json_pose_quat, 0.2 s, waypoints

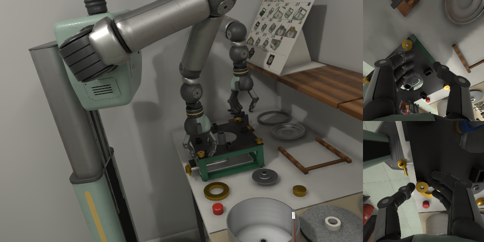R 302 -15 925, 0 0 -100, 99 17 0, 34, tips 0 -27 145, 23 25 147, 0 25 146, -23 25 147. L 502 203 982, 1 0 -100, 85 -53 0, 37, tips 0 28 145, 23 -26 147, 0 -26 146, -23 -26 146. Base. Camera 339 -950 1448, -9 92 -38, 99 2 -17
{"right": {"position": [0.302, -0.015, 0.925], "rotation": [0.002, 0.644, 0.765, -0.001], "gripper": 0.034, "thumb": [0.000, -0.027, 0.145], "index": [0.023, 0.025, 0.147], "middle": [0.000, 0.025, 0.146], "ring": [-0.023, 0.025, 0.147]}, "left": {"position": [0.502, 0.203, 0.982], "rotation": [0.000, 0.874, 0.485, 0.003], "gripper": 0.037, "thumb": [0.000, 0.028, 0.145], "index": [0.023, -0.026, 0.147], "middle": [0.000, -0.026, 0.146], "ring": [-0.023, -0.026, 0.146]}, "base": [0.000, 0.000, 0.000]}

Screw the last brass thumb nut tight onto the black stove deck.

{"right": {"position": [0.299, -0.015, 0.926], "rotation": [0.002, 0.651, 0.759, -0.002], "gripper": 0.026, "thumb": [0.000, -0.022, 0.145], "index": [0.023, 0.020, 0.147], "middle": [0.000, 0.019, 0.146], "ring": [-0.023, 0.020, 0.147]}, "left": {"thumb": [0.000, 0.029, 0.145]}}
